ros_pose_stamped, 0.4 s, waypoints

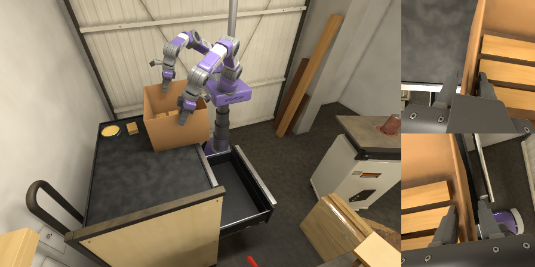R 495 224 1270, 31 -4 -95, -8 -100 1, 34. L 472 563 1271, 41 -5 -91, -9 -100 1, 34. Camera 574 1252 1795, -21 -72 -66, -95 30 -3
right_pose: {position: {x: 0.4948, y: 0.2236, z: 1.2697}, orientation: {x: 0.986, y: -0.040, z: 0.159, w: 0.013}}
right_gripper: {position: 0.0342}
left_pose: {position: {x: 0.4719, y: 0.5632, z: 1.2707}, orientation: {x: 0.977, y: -0.041, z: 0.211, w: 0.015}}
left_gripper: {position: 0.0342}

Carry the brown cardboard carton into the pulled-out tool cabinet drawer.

right_pose: {position: {x: 0.4949, y: 0.2236, z: 1.2704}, orientation: {x: 0.986, y: -0.041, z: 0.160, w: 0.009}}
right_gripper: {position: 0.0002}
left_pose: {position: {x: 0.4711, y: 0.5624, z: 1.2707}, orientation: {x: 0.976, y: -0.041, z: 0.211, w: 0.015}}
left_gripper: {position: 0.0002}
